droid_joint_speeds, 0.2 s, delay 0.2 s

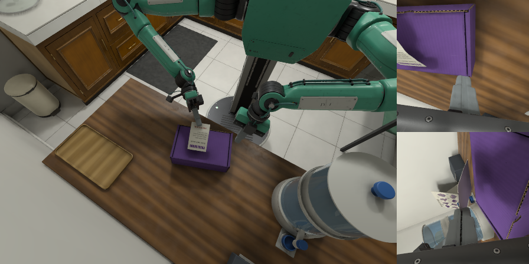R joints 83 76 -118 132 -40 -30 29, 527 -241 155, 82 52 -25, -27 -4 -96, 0. L joints 102 13 -105 101 81 -63 85, 570 -78 184, 29 -21 -93, 15 97 -17, 0. Torso joints 672. Base. Camera 897 -166 806, -45 -9 -89, -25 97 3

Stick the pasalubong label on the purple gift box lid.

[-0.21, -0.19, 0.09, -0.24, -0.24, -0.04, 0.23, 1.00, 0.00, 0.00, 0.00, 0.00, 0.00, 0.00, 0.00, 1.00, 0.001, 0.000, 0.000, 0.00]
